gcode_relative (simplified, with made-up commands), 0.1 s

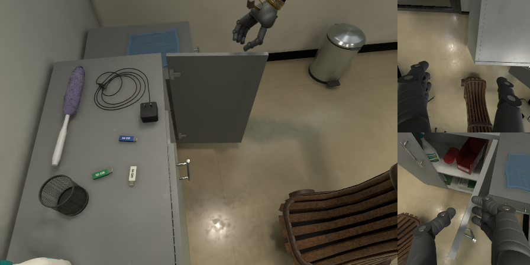R 396 -582 408, 57 22 -80, 36 -93 0, 31, tips 0 -25 145, 23 24 146, 0 24 147, -23 22 146. L 699 237 561, 0 0 -100, 0 -100 0, 126, tips 0 76 145, 23 -74 147, 0 -74 147, -23 -74 147. Camera 621 136 1006, -4 -51 -86, -100 9 0

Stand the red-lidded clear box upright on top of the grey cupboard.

T1 G91 G1 X12.0 Y13.6 Z5.3 A0.2 B-0.5 C-1.1 S30.6
